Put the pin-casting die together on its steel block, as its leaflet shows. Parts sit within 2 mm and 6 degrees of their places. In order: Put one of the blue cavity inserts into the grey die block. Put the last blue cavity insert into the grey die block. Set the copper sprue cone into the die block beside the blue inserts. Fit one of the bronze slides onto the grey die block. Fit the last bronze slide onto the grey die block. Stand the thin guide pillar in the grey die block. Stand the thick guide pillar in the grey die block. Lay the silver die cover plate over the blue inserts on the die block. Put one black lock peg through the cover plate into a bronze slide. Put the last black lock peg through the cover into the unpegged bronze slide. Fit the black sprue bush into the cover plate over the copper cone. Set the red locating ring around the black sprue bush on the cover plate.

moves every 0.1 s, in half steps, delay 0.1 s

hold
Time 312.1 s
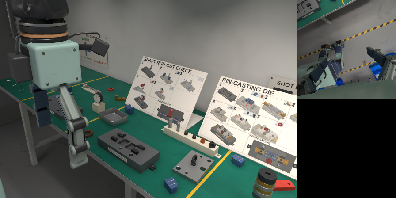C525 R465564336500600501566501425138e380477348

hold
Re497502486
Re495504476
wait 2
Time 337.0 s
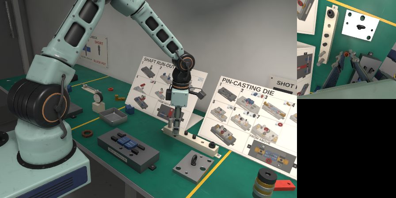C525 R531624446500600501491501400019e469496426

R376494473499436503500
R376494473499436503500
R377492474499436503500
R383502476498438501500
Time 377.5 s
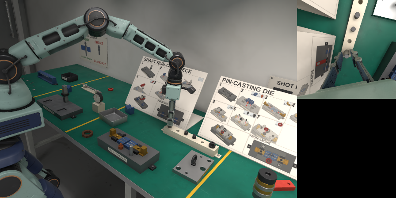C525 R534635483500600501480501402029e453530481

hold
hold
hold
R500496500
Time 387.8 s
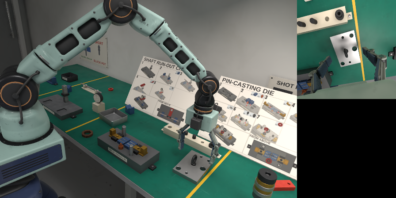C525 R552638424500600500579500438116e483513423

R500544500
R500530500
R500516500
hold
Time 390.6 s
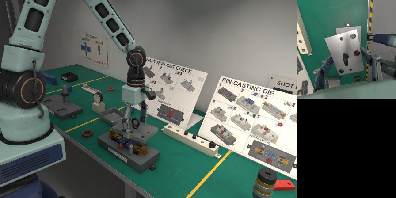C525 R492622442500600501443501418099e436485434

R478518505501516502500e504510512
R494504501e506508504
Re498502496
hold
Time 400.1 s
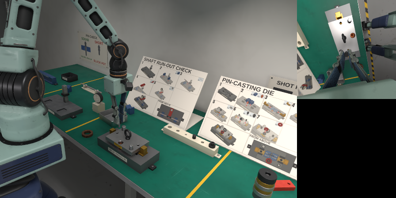C525 R476619452500600501434501425015e424481431

R500508500
Re496502504
hold
hold
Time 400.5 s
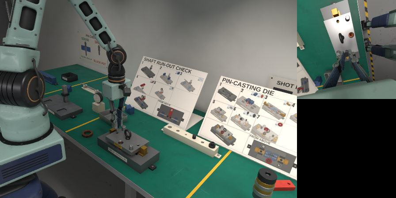C525 R475623452500600500433500425015e425483434

hold
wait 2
R501500502
hold
hold
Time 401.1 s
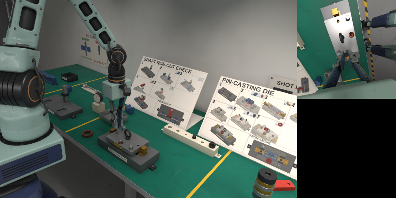C525 R475623452500600500434500425015e425483434

hold
R500504500
R497508499
R497508499
R500508500
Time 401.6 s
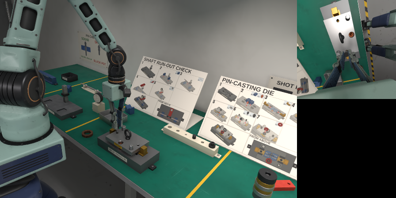C525 R475624452500600500433500425015e425483435

R500508500
R500506500
hold
hold
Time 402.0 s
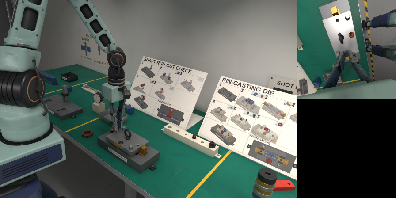C525 R475625452500600500433500425015e426484436

hold
R500512500
R500522500
R500522500
R500516500
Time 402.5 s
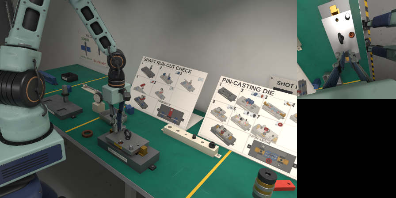C525 R475628452500600500433500425015e428485438

hold
R500502500
hold
hold
R500502500500500500510
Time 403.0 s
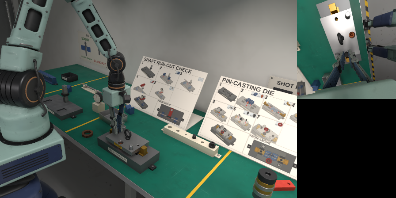C525 R475630452500600500433500425015e429486439

R500502500500500500507
hold
hold
R500486500
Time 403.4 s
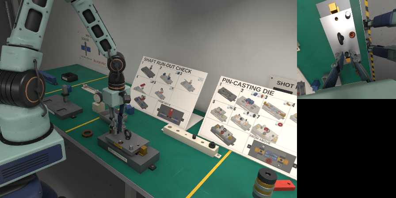C525 R475630452500600500434500425022e429486439

R500460500
R513436503
R536420504
R568428506
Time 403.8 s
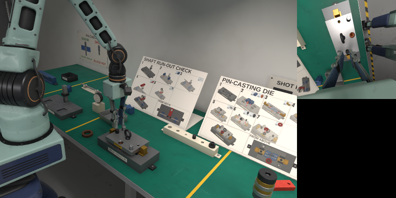C525 R477620452500600501434501425022e425483434

R597460510
R614492512
R618514512
R617524510
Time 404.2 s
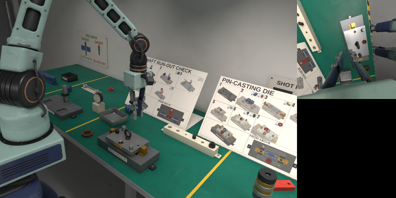C525 R498613455499600500434500425022e431485437

R616530513
R615532514
R616532513e581570536
R615532511
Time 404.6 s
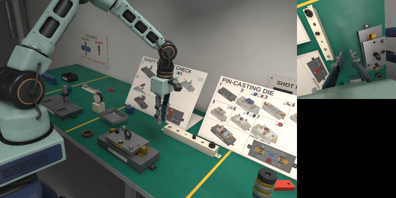C525 R523619457499600500434499425022e449498448

R615534514
R612534513501500497500
R606534511
R586534510
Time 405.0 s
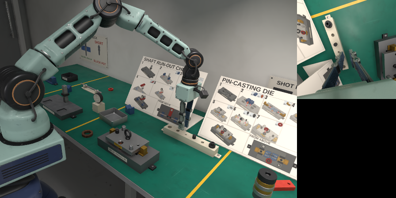C525 R547626460498600500434499425022e468516452

R557534507
R530526505
R513512503
hold
